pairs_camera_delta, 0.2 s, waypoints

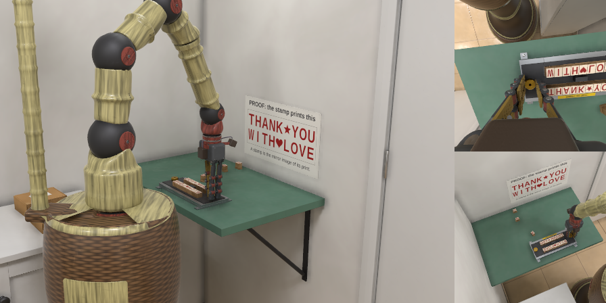R -53 139 1971, -1 96 27, -55 -23 80, 24. Camera 723, 1 -96 -28

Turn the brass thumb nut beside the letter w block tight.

position x=+0 y=+0 z=+0 rotation rx=-0.2 ry=+19.2 rz=+5.6 grip=-7
